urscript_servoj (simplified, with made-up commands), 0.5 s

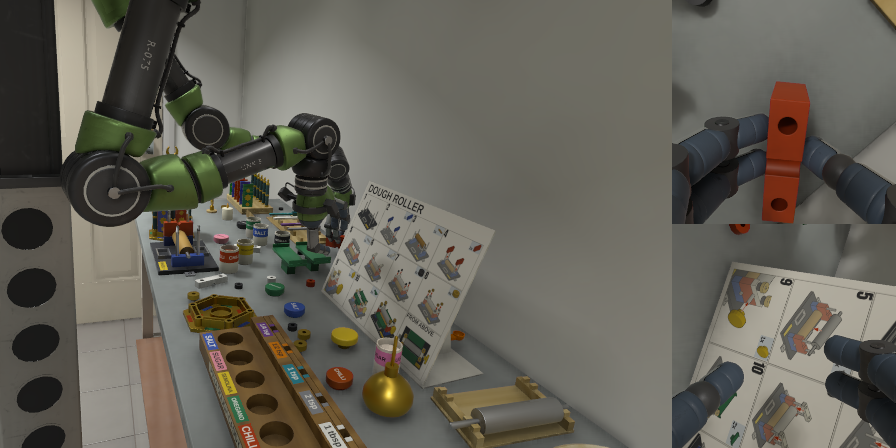R joints 5 -24 133 3 -105 -24, 401 -200 176, 66 25 -71, 67 23 71, 47, tips 0 -32 145, 12 31 147, -12 31 147. L joints -18 28 56 -30 -56 -130, 671 81 60, 0 0 -100, 93 37 0, 15, tips 0 17 145, 12 -15 147, -12 -15 147. Torso joints 783. Base. Camera -214 -899 456, 64 72 -26, 76 -64 10
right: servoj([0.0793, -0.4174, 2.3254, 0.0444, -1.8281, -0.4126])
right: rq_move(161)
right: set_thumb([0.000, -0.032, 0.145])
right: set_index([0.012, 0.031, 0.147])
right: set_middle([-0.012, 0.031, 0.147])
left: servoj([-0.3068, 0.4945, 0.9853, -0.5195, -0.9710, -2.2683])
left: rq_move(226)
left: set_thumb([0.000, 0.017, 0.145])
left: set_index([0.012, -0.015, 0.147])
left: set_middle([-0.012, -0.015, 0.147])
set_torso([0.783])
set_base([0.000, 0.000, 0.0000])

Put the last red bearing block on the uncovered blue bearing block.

right: servoj([0.0804, -0.4147, 2.3194, 0.0443, -1.8254, -0.4139])
left: servoj([-0.3057, 0.4952, 0.9819, -0.5199, -0.9676, -2.2676])
left: rq_move(254)
left: set_thumb([0.000, 0.009, 0.142])
left: set_index([0.012, -0.008, 0.144])
left: set_middle([-0.012, -0.007, 0.144])
set_torso([0.834])
set_base([0.000, 0.000, -0.0001])
